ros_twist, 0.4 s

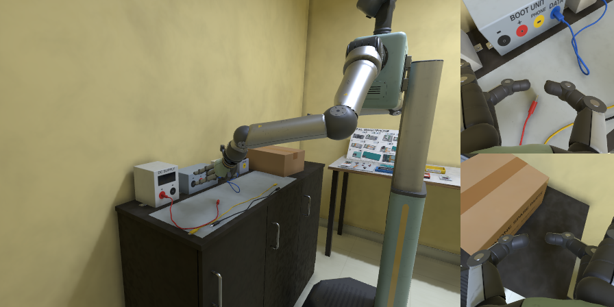R 486 -311 1062, 75 25 -61, 45 -87 21, 21, tips 0 -20 129, 23 102 129, 0 18 131, -23 103 129. L 538 483 952, 64 -37 -67, -58 -81 -11, 18, tips 0 19 129, 23 -98 133, 0 -17 131, -23 -98 133. Base. Camera -95 1273 1270, 58 -79 -20, -81 -59 1

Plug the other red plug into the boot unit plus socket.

right_twist: {linear: {x: 0.000, y: 0.000, z: 0.000}, angular: {x: 0.00, y: 0.00, z: 0.00}}
right_gripper: {position: 0.022}
right_thumb: {thumb_x: 0.000, thumb_y: 0.000, thumb_z: 0.000}
right_index: {index_x: 0.000, index_y: 0.000, index_z: 0.000}
right_middle: {middle_x: 0.000, middle_y: 0.000, middle_z: 0.000}
right_ring: {ring_x: 0.000, ring_y: 0.000, ring_z: 0.000}
left_twist: {linear: {x: -0.072, y: 0.109, z: -0.054}, angular: {x: 0.28, y: 0.25, z: -0.57}}
left_gripper: {position: 0.018}
left_thumb: {thumb_x: 0.000, thumb_y: 0.000, thumb_z: 0.000}
left_index: {index_x: 0.000, index_y: 0.003, index_z: 0.004}
left_middle: {middle_x: 0.000, middle_y: 0.000, middle_z: 0.000}
left_ring: {ring_x: 0.000, ring_y: 0.000, ring_z: 0.000}
cmd_vel: {linear: {x: 0.000, y: 0.000}, angular: {z: 0.000}}
